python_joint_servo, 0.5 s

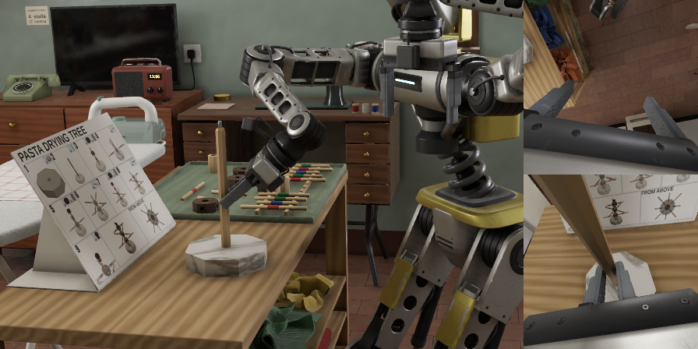R joints 97 1 -109 93 -128 96 122, 513 -12 932, 68 -35 -64, -46 -89 0, 17. L joints 5 117 23 115 -53 101 -122, 300 345 1135, 0 0 -100, -42 91 0, 110. Torso joints 379. Base. Camera 1075 1549 1391, -37 -90 -24, -92 39 -4
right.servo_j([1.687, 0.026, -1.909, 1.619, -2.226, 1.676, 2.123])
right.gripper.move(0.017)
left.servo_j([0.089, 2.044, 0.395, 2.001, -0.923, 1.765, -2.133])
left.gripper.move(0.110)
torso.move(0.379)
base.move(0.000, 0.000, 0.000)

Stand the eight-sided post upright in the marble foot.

right.servo_j([1.676, 0.016, -1.944, 1.611, -2.233, 1.647, 2.151])
right.gripper.move(0.000)
